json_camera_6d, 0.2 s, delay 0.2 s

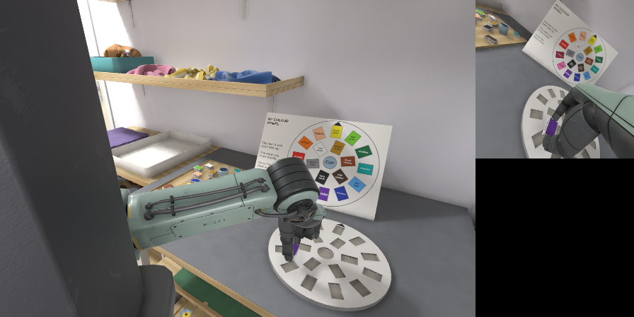R 131 205 571, 1 91 40, 52 -35 78, 20, tips 20 28 149, 20 81 150, 8 54 75, -14 52 67. Base. Camera 484, 0 -91 -40
{"arm": {"position": [0.131, 0.205, 0.571], "rotation": [-0.852, -0.202, 0.483, 0.523, -0.350, 0.777], "gripper": 0.020, "thumb": [0.020, 0.028, 0.149], "index": [0.020, 0.081, 0.150], "middle": [0.008, 0.054, 0.075], "ring": [-0.014, 0.052, 0.067]}, "base": [0.000, 0.000, 0.000]}

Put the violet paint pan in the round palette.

{"arm": {"position": [0.159, 0.247, 0.534], "rotation": [-0.788, -0.217, 0.576, 0.615, -0.321, 0.720], "gripper": 0.005, "thumb": [0.020, 0.036, 0.147], "index": [0.021, 0.074, 0.148], "middle": [0.008, 0.053, 0.076], "ring": [-0.014, 0.052, 0.067]}, "base": [0.000, 0.000, 0.000]}
